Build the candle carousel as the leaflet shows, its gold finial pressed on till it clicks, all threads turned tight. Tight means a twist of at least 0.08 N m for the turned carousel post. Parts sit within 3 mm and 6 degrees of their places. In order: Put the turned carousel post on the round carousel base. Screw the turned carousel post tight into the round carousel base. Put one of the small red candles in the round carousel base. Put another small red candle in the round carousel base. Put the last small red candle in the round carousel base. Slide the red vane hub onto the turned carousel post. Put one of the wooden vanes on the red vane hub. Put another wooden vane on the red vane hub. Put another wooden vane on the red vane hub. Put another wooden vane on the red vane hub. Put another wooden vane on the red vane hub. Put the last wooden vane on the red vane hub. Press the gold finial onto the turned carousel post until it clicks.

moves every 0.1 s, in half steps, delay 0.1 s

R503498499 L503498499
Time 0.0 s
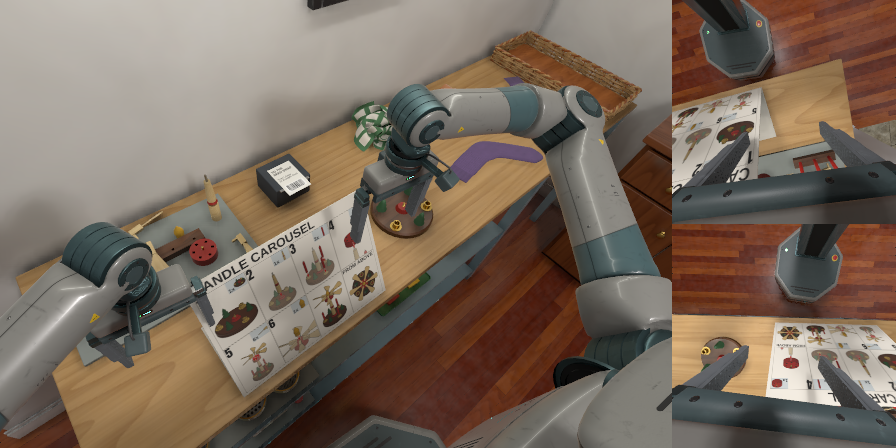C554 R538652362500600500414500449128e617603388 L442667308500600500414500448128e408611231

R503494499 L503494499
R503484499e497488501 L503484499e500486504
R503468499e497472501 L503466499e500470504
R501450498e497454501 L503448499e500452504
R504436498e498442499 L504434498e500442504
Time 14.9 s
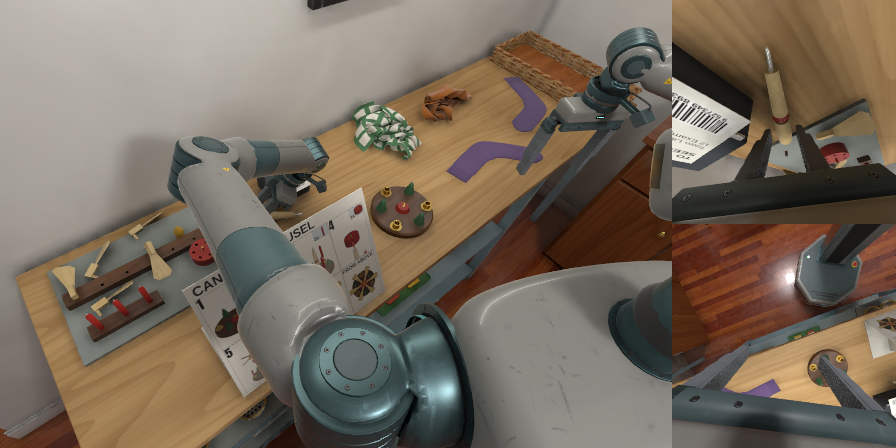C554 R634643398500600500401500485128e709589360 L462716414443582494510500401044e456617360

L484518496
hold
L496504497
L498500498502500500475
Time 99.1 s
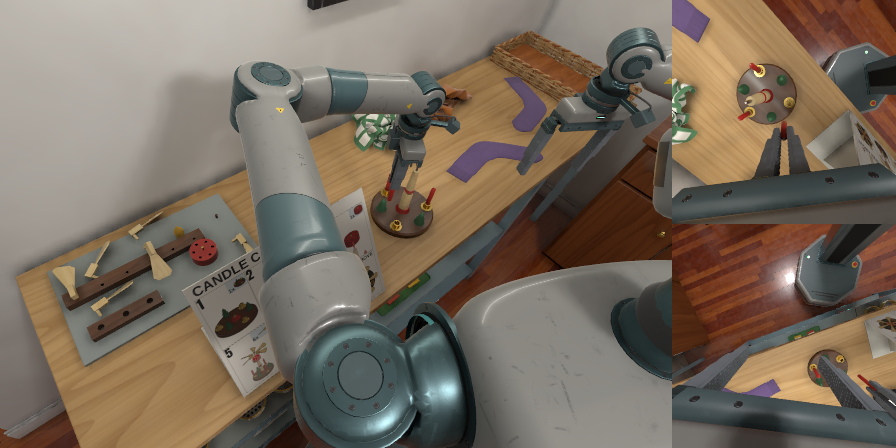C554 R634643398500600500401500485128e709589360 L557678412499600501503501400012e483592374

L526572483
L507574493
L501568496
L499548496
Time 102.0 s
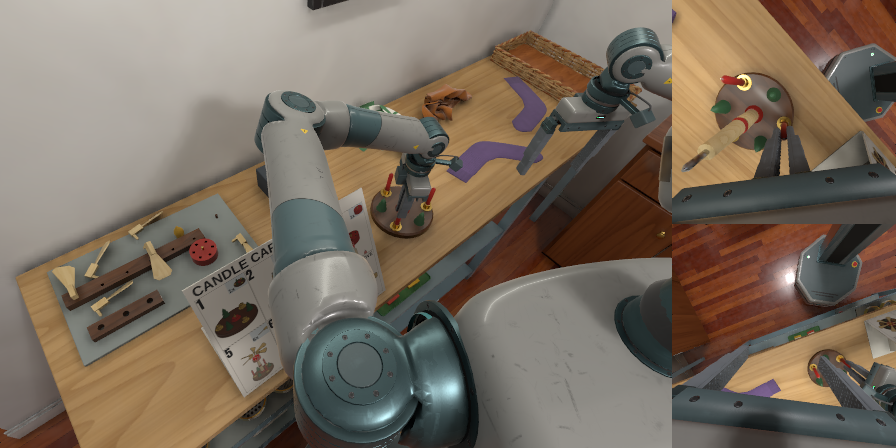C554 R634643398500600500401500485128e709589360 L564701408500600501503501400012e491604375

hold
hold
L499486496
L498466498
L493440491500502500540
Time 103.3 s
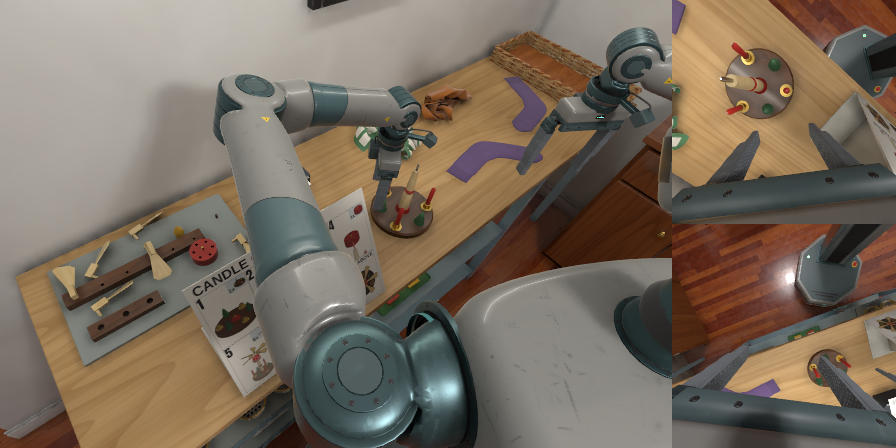C554 R634643398500600500401500485128e709589360 L543687416500600500490500400090e474596371

L344506502502524500500
L343510467502524500500
Re497504504 L346512445500522500500e382496430
L347514435500522500500
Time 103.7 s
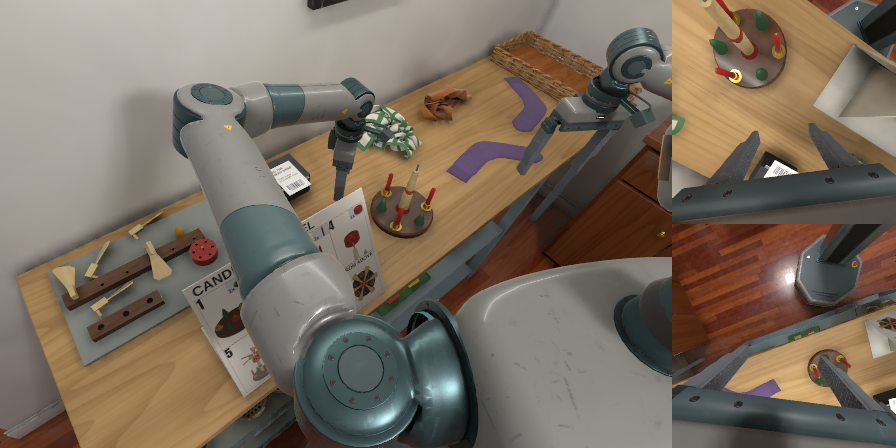C554 R634643398500600500401500485128e709589360 L519688419500600500477500403090e458597363

L350514432500522500500
L350514430500522500500
L350514428498522500500
L350516428498522502500e408498403
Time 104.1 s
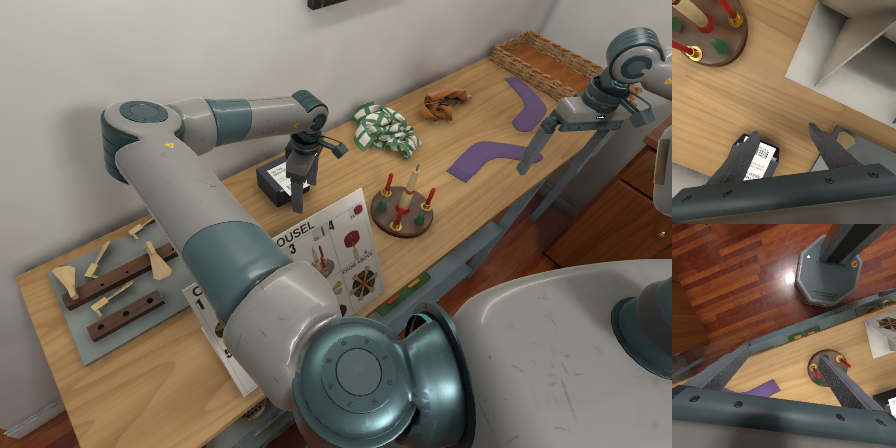C554 R634643398500600500401500485128e709589360 L495691410501600501465501406090e439596350

L350514430500522502500
L352514430500522502500
L352514430500520500500
L352514428498520500500
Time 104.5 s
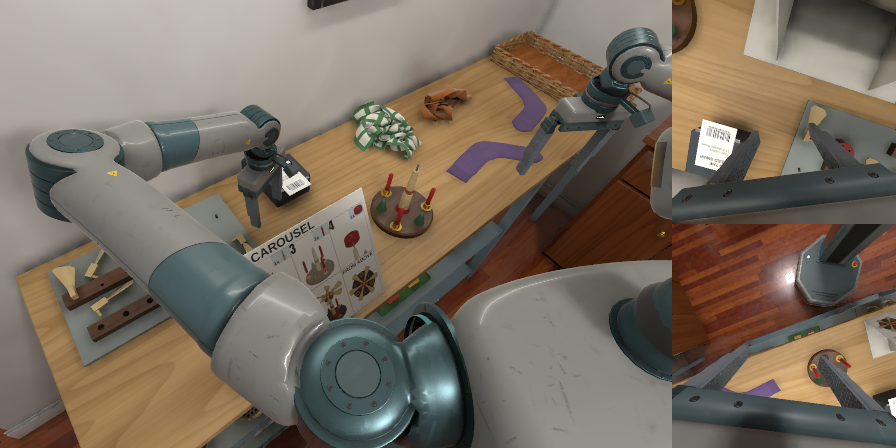C554 R634643398500600500401500485128e709589360 L471693399500600501454501411090e424596333

L350516428498522500500e443504398
L356518430500522502500e452502405
L369526436500520502500
L398536450500514502500
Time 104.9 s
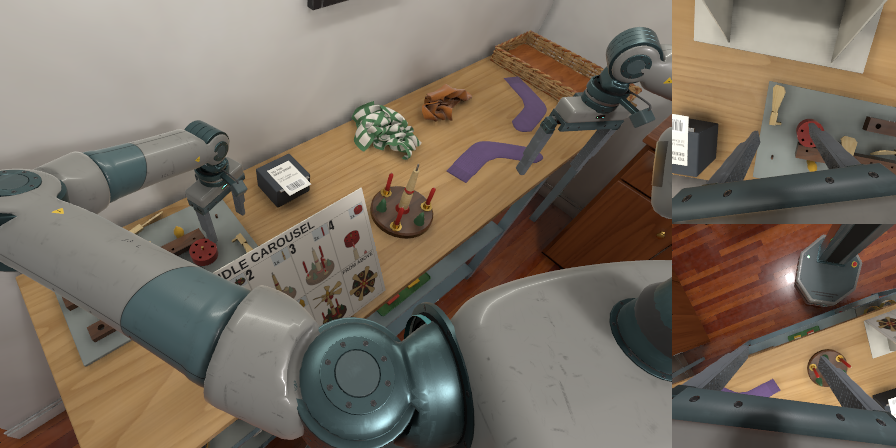C554 R634643398500600500401500485128e709589360 L448696388501600500444501417090e414597316

L433548469
L468546484500504500500
L487532492
hold
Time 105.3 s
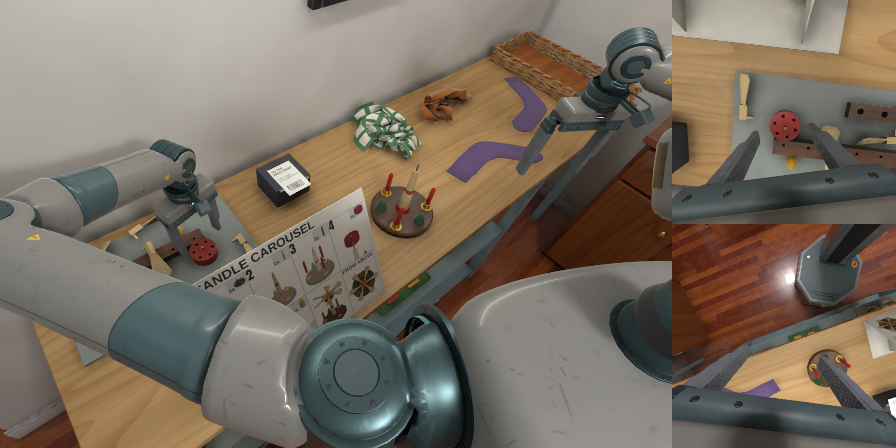C554 R634643398500600500401500485128e709589360 L434703382501600500439500421090e410599308

hold
hold
hold
hold
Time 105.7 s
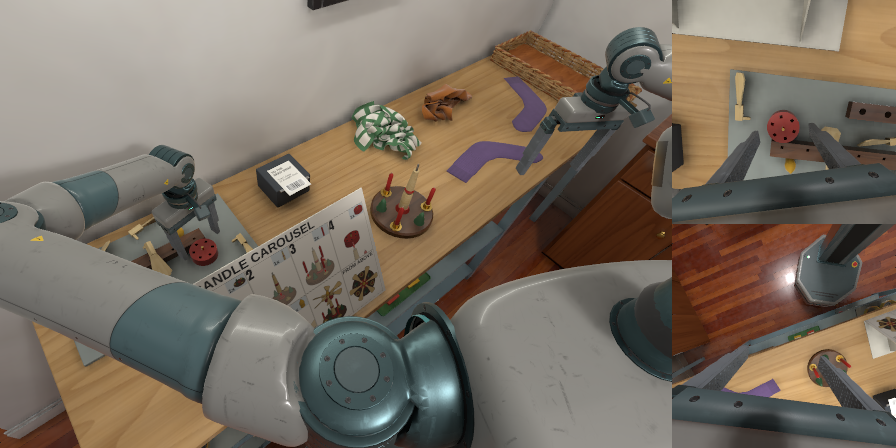C554 R634643398500600500401500485128e709589360 L434705382501600500438500421090e410600308

hold
L504498501
hold
L504498499
hold
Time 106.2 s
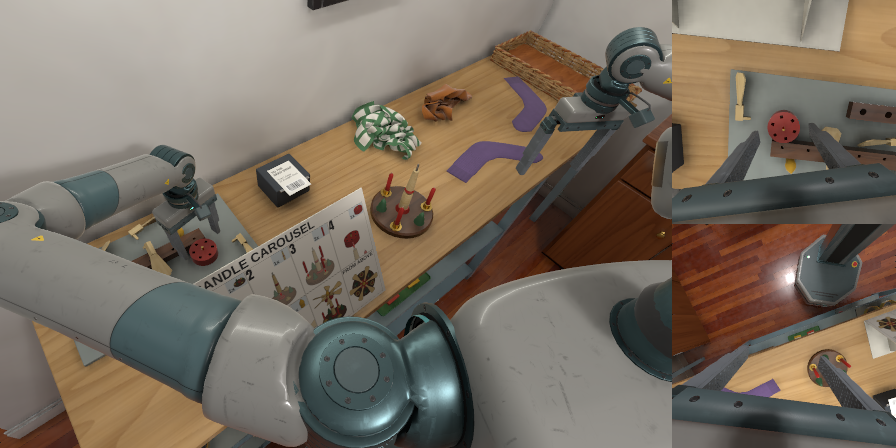C554 R634643398500600500401500485128e709589360 L434705382501600500438500421090e410600309

hold
L502516498
L502532500
L502550500
L500556500
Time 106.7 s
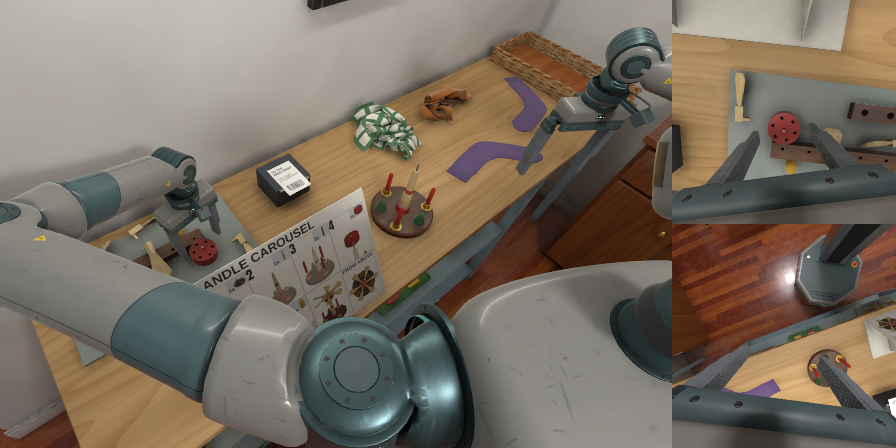C554 R634643398500600500401500485128e709589360 L434707382501600500438500421090e411601309

L500554498
L500546498
L500530498
L502514498
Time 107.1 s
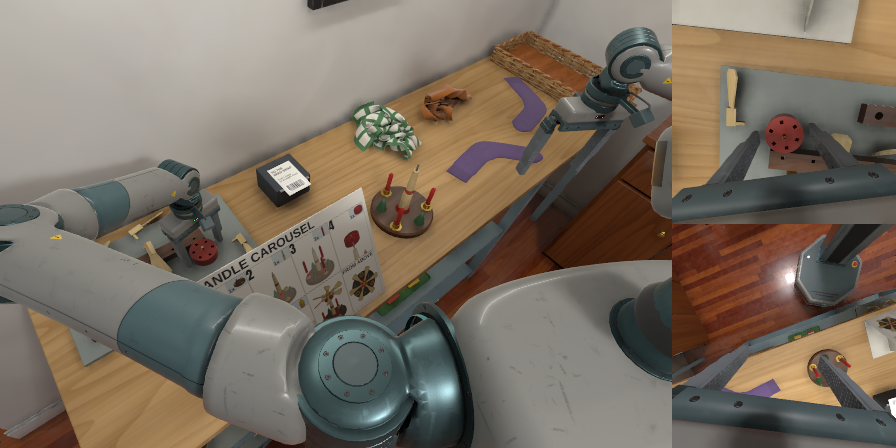C554 R634643398500600500401500485128e709589360 L434716382501600500438500421090e412605312

hold
L502500498500500502473
hold
hold
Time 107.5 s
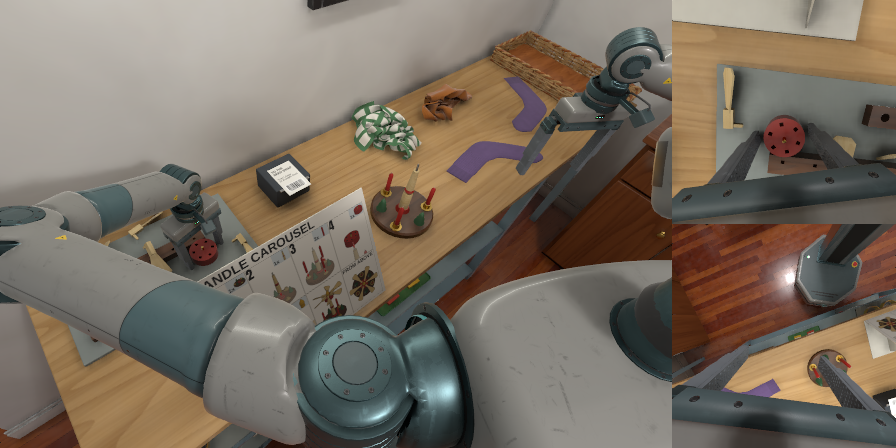C554 R634643398500600500401500485128e709589360 L434718382500600500438500421072e413606312

L500498498
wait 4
L499498496
hold
hold
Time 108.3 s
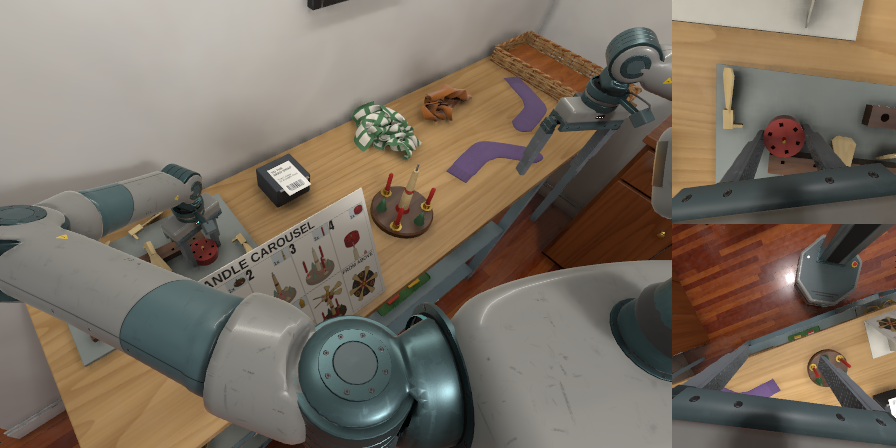C554 R634643398500600500401500485128e709589360 L434718382500600500438500421067e413606312

hold
hold
L500476498e500488502
L500452498e495476493
L500416500e490460485
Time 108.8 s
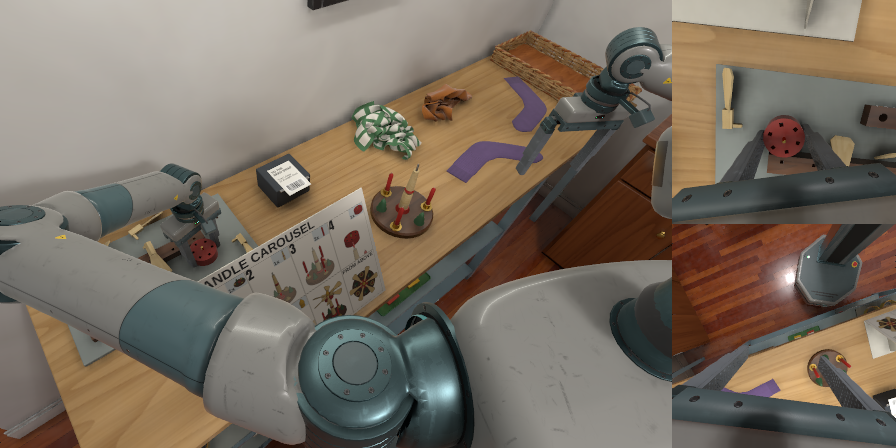C554 R634643398500600500401500485128e709589360 L434717382500600500438500421067e412606312

L504388499e487456476
L510362501e487446476
L523350507e492444487
L555362523498498500500e506448517
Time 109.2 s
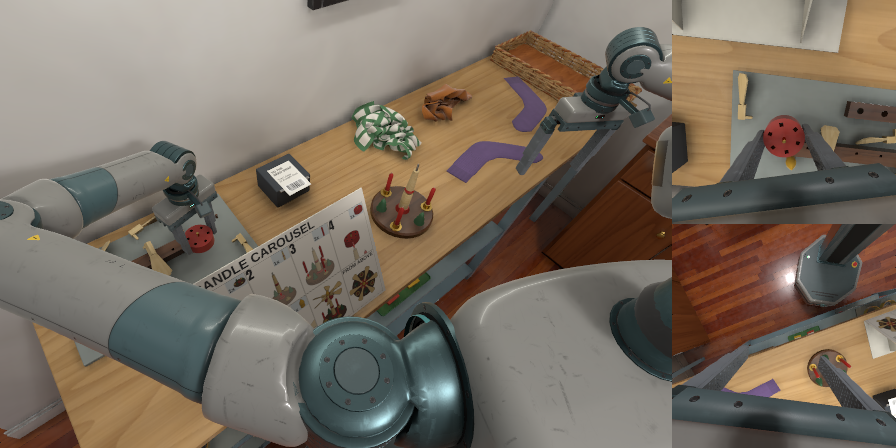C554 R634643398500600500401500485128e709589360 L434699382500600501438500421067e410599308

L591384540498496498500e520456549
L624414555498494500500e537466586
L641434561498494500500e549474603
L649446564500494500500e558476611
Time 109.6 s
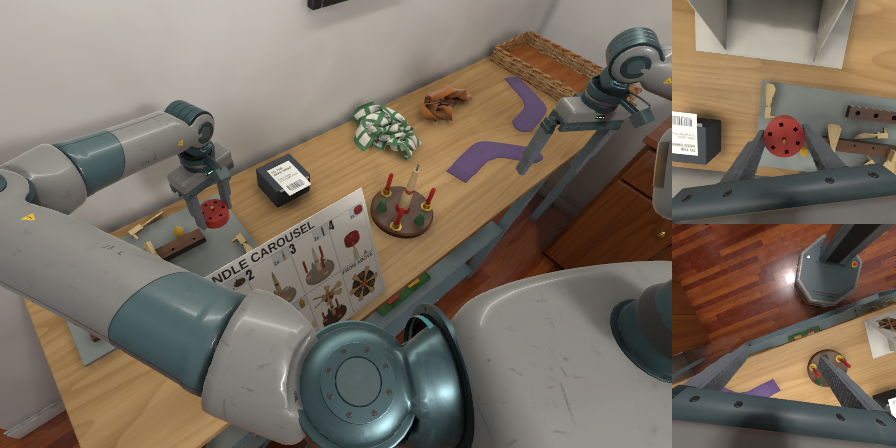C554 R634643398500600500401500485128e709589360 L448682389500600500440500420067e412591313

L653452565500494500500e568474614
L651454564500492500500
L651452564500492500500
L653452565500492498500
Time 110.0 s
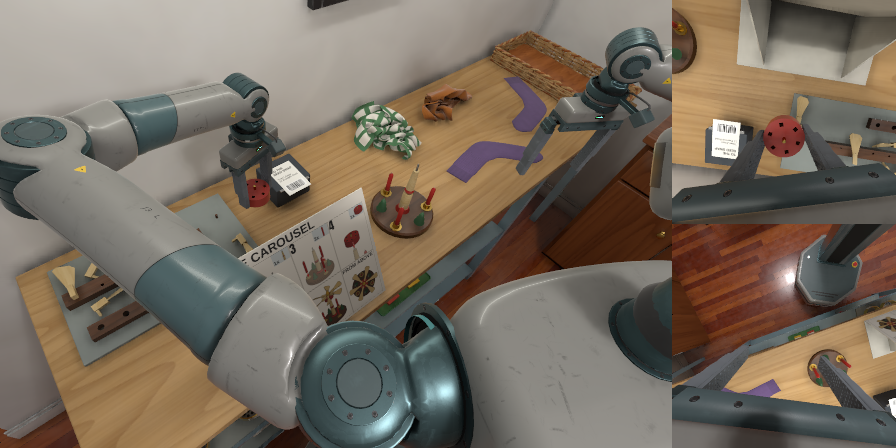C554 R634643398500600500401500485128e709589360 L472674399499600499443499418067e422587330

L653454567502492498500
L651454566e603478602
L653454565502494500500e614476600
L653456563502494500500e621476595
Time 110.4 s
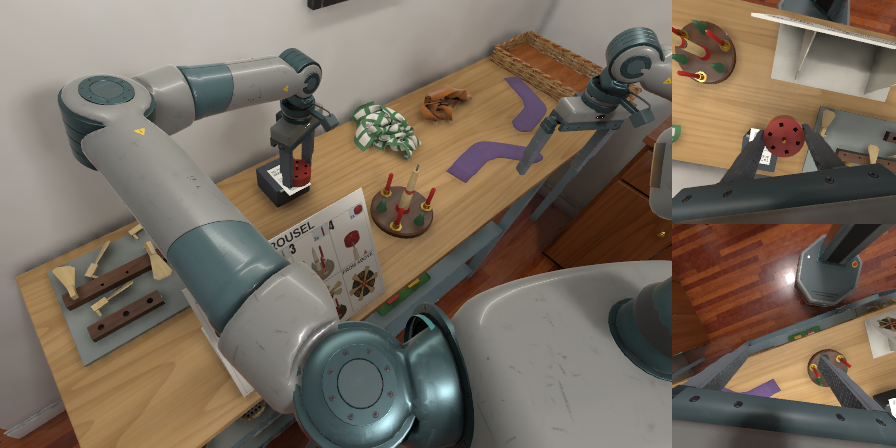C554 R634643398500600500401500485128e709589360 L496667410500600499447499415067e437584347

L656460557500492500500e629480590
L659466551500492498500
L662474542500492498500
L665484530502492498500
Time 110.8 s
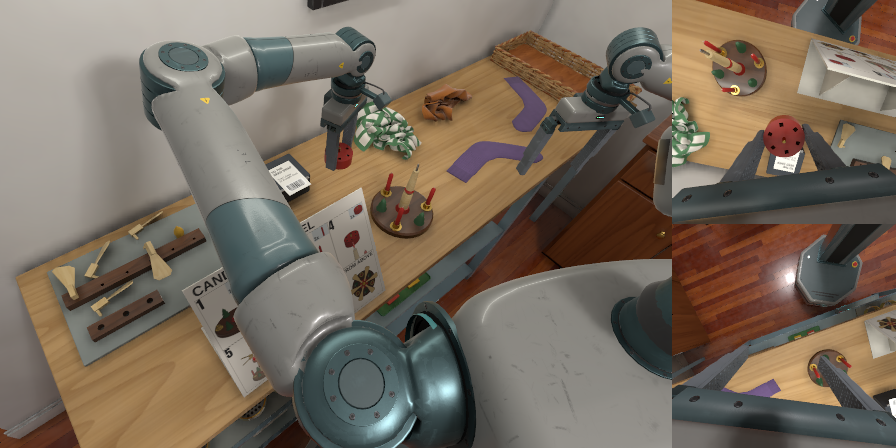C554 R634643398500600500401500485128e709589360 L521661419500600499450499413067e456580361

L667490520502492500500
L668494514502492500500
L666496512
L660502511502494498500
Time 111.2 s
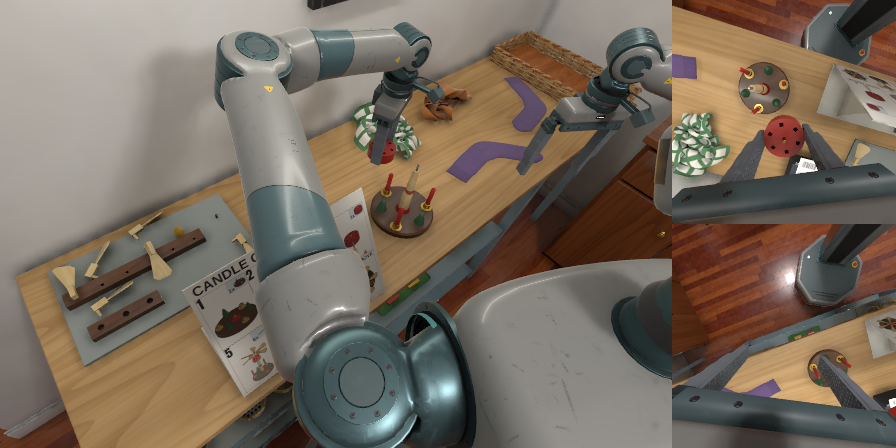C554 R634643398500600500401500485128e709589360 L548660423499600499454499411067e478580371

L646508509502494498500
L604526506
L562538502
L524534499
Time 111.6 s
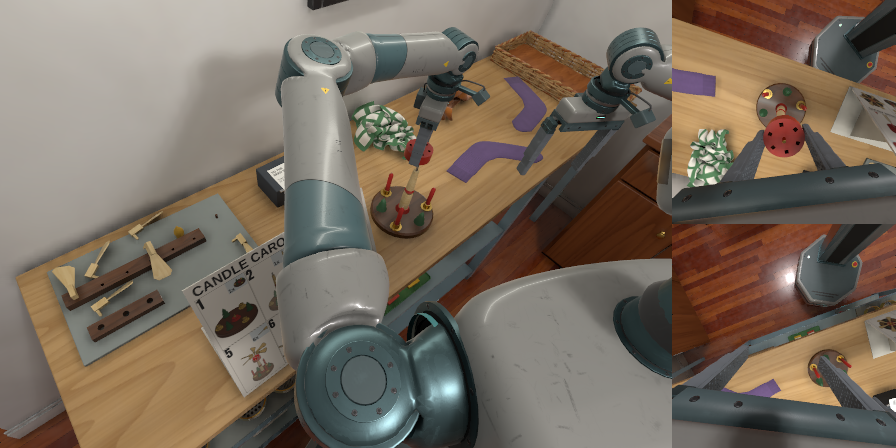C554 R635643398500600500401500485128e709589360 L570662425499600499457499410067e499582376

L506520499
hold
hold
hold
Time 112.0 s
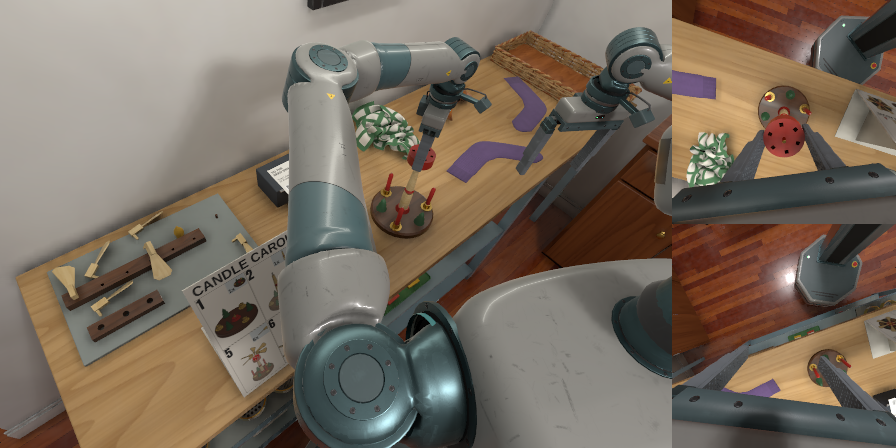C554 R634643398500600500401500485128e708589360 L571666425500600500457500410067e502585376

hold
L498508498e510502501
L496518497
L498526498
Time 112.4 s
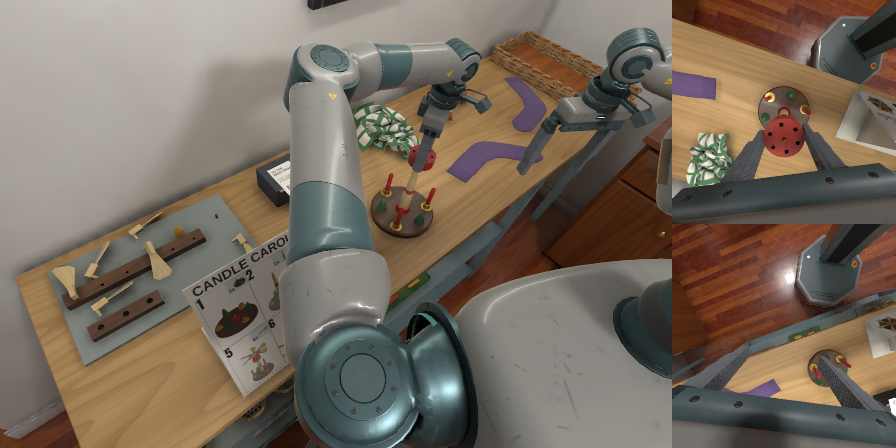C554 R634643398500600500401500485128e709589360 L572667425500600500457500410067e502585376

L499530496
L499532496
L499532496
L499524496
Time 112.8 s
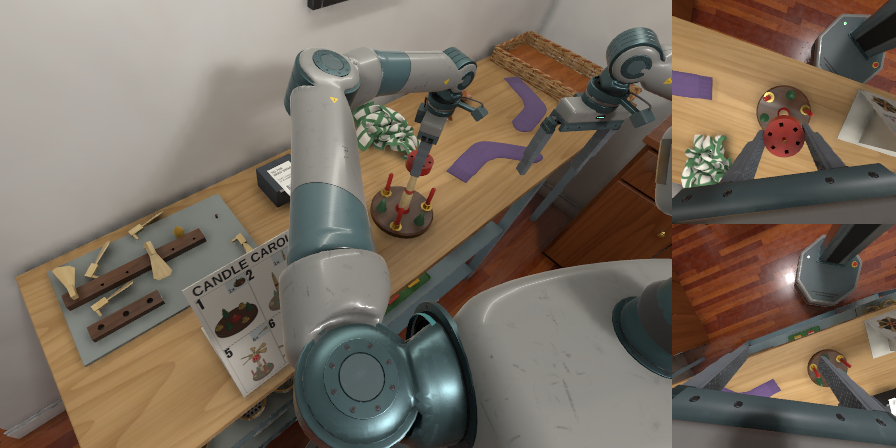C554 R634643398500600500401500485128e709589360 L571672425500600500457500410067e503587377

hold
hold
hold
hold
L498500498500500500521
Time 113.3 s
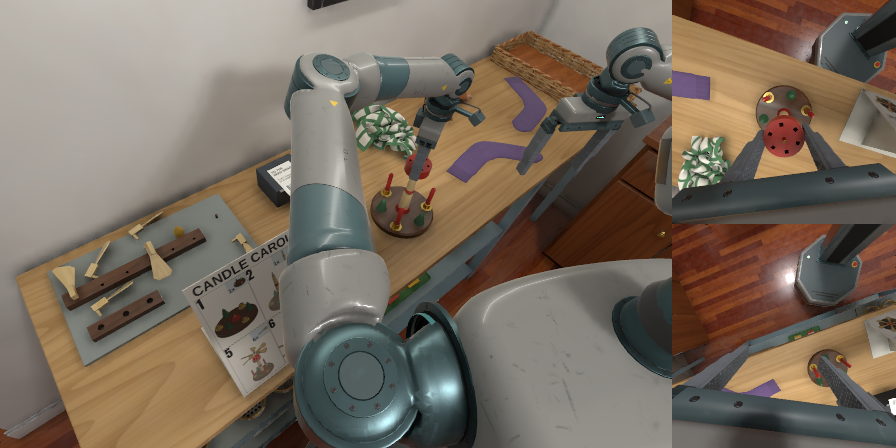C554 R634643398500600500401500485128e709589360 L571674425500600500457500410067e503589377

hold
hold
L498498498
L498484498
L498460498
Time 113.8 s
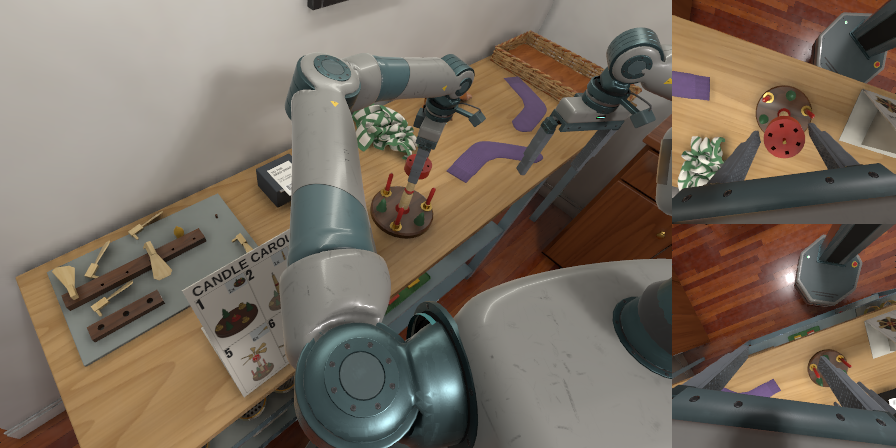C554 R634643398500600500401500485128e709589360 L572674425500600500457500410088e503589377

L480436495500496500530
L449418491500488500500
L407426488498478498500
L369450485496468497500
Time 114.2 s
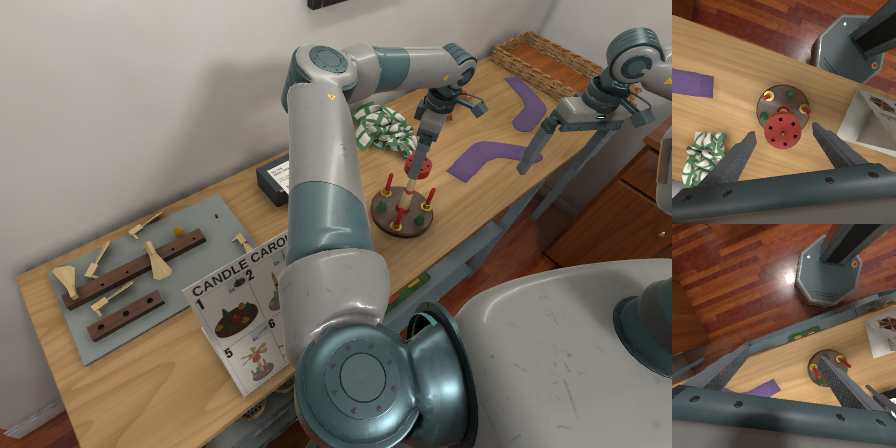C554 R634643398500600500401500485128e709589360 L569667425500600500459500409118e500584376

L343478483496464497500
L331496482494460497500
L329506477494460499500
L332512474494458499500e372504449
